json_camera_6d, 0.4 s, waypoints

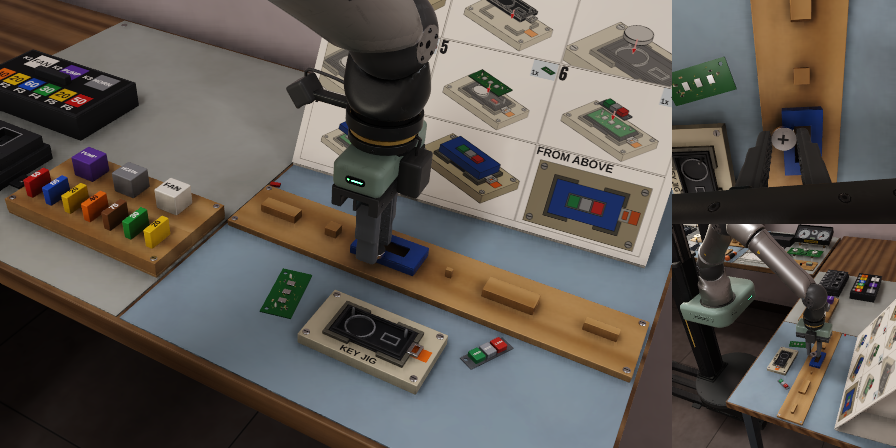R 39 17 760, -3 79 61, 45 -53 71, 23. Camera 510, 3 -79 -61
{"arm": {"position": [0.039, 0.017, 0.760], "rotation": [-0.890, -0.301, 0.342, 0.455, -0.531, 0.715], "gripper": 0.023}}

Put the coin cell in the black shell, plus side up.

{"arm": {"position": [0.034, 0.022, 0.721], "rotation": [-0.884, -0.307, 0.353, 0.466, -0.529, 0.709], "gripper": 0.020}}
